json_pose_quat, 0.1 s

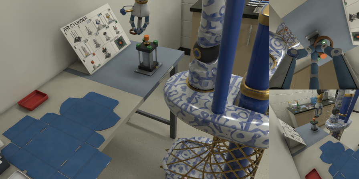R 406 -8 1085, 17 3 -99, 52 -85 6, 1, tips 0 -6 145, 10 6 146, -6 5 145. Base. Camera -232 882 1580, 49 -62 -61, -82 -56 -10
{"arm": {"position": [0.406, -0.008, 1.085], "rotation": [0.009, 0.959, 0.272, 0.085], "gripper": 0.001, "thumb": [0.000, -0.006, 0.145], "index": [0.010, 0.006, 0.146], "middle": [-0.006, 0.005, 0.145]}, "base": [0.000, 0.000, 0.000]}

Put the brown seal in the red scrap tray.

{"arm": {"position": [0.406, -0.007, 1.085], "gripper": 0.000, "thumb": [0.000, 0.003, 0.140], "index": [-0.006, -0.003, 0.136], "middle": [0.007, 0.000, 0.137]}, "base": [0.003, 0.047, 0.000]}
